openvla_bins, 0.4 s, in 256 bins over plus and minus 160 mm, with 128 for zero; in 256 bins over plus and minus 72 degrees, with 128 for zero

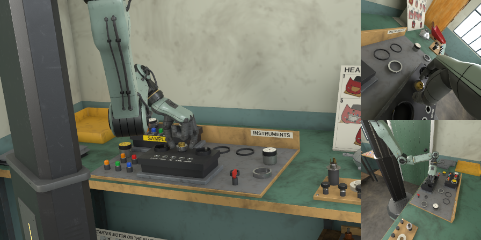R 5 78 1961, 9 95 29, 94 1 -34, 27, tips 18 24 149, 20 88 150, 8 51 85, -13 49 75. Base. Camera 747, -9 -95 -29

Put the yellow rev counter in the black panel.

117 104 130 130 126 128 72 129 125 128 127 132 128 128 128 129 128 128 130 128 128 128
